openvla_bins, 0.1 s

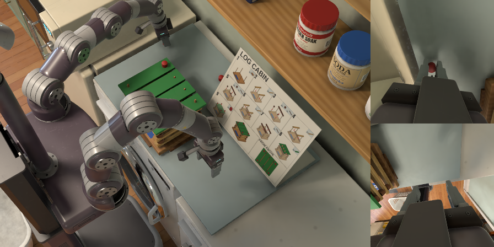R 75 133 1639, 2 51 86, 57 70 -43, 68. L -80 -347 2119, 20 46 87, 22 84 -50, 21. Base. Camera 1694, -3 -51 -86

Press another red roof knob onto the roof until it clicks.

128 128 128 128 128 128 185 126 122 110 128 128 128 0 128 128 128
